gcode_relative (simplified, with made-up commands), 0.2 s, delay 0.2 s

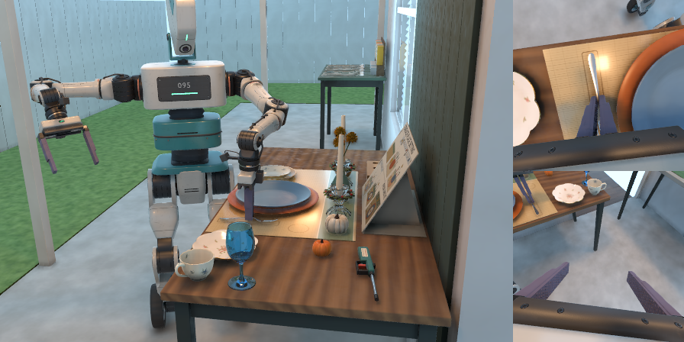R 471 -367 198, 52 33 -79, 53 -85 0, 128. L 596 191 26, -6 -2 -100, -95 32 5, 6. Base. Camera 2140 33 679, -94 11 -31, 13 99 -3

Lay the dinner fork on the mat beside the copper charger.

T2 G91 G1 X0.0 Y0.0 Z0.0 A0.0 B0.0 C0.0 S20.1
